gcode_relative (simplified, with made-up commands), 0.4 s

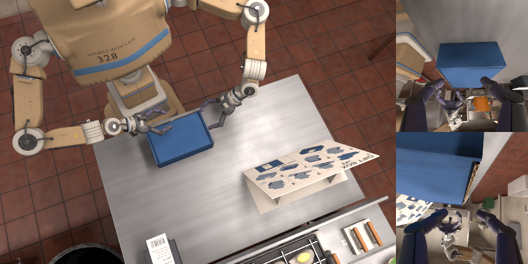R 345 32 931, 15 87 -47, -99 13 -9, 55, tips 0 -36 146, 0 36 147. L 422 183 938, -9 -70 -71, 99 -12 0, 70, tips 0 44 146, 0 -42 147. Base. Camera 783 -83 2081, -27 17 -95, 50 87 1

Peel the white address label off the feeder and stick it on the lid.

T1 G91 G1 X3.0 Y-14.1 Z1.6 A2.1 B2.6 C-1.9 S35.1
T1 M100 (thumb) 0.0 12.3 0.0
T1 M100 (index) 0.0 -11.9 -0.1
T2 G91 G1 X0.1 Y0.4 Z-0.1 A0.0 B0.0 C0.0 S50.1
T2 M100 (thumb) 0.0 -11.8 0.0
T2 M100 (index) 0.0 12.2 0.1
